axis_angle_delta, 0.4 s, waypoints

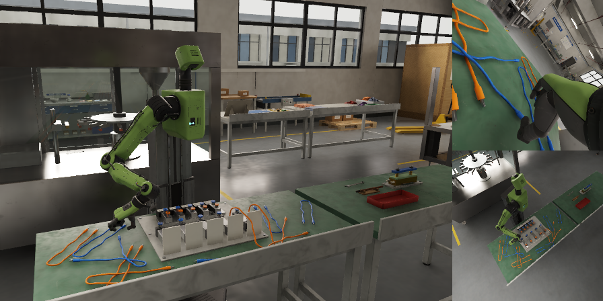R 190 -451 898, -29 -4 -96, -20 -97 11, 28, tips 16 18 106, 16 77 108, 6 44 74, -10 40 66. Base. Camera 1580 -1075 1629, -73 64 -24, 66 75 1

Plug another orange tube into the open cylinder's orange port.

position: 0.6 -0.6 0.8; rotation: -0.24 -0.27 0.93 3.5; gripper: 1.1; thumb: 0.1 1.2 0.0; index: 0.1 -1.2 0.0; middle: 0.0 0.0 -0.1; ring: 0.0 0.0 0.0
base: 0.0 0.0 0.0
